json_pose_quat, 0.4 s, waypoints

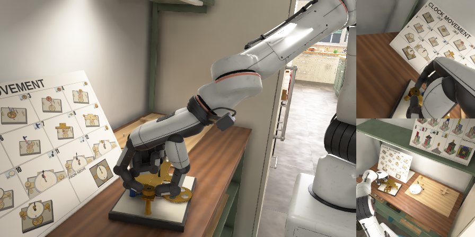R 457 459 62, 6 4 -100, 94 34 7, 9, tips 24 45 154, 25 87 156, 9 64 89, -14 61 79, -32 59 72. Camera 186 929 390, 40 -87 -29, -90 -44 7
{"arm": {"position": [0.457, 0.459, 0.062], "rotation": [0.012, 0.574, 0.818, 0.033], "gripper": 0.009, "thumb": [0.024, 0.045, 0.154], "index": [0.025, 0.087, 0.156], "middle": [0.009, 0.064, 0.089], "ring": [-0.014, 0.061, 0.079], "little": [-0.032, 0.059, 0.072]}}

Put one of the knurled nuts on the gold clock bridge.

{"arm": {"position": [0.455, 0.459, 0.061], "rotation": [0.022, 0.755, 0.655, 0.030], "gripper": 0.000, "thumb": [0.025, 0.048, 0.153], "index": [0.026, 0.082, 0.154], "ring": [-0.015, 0.062, 0.080], "little": [-0.031, 0.059, 0.072]}}
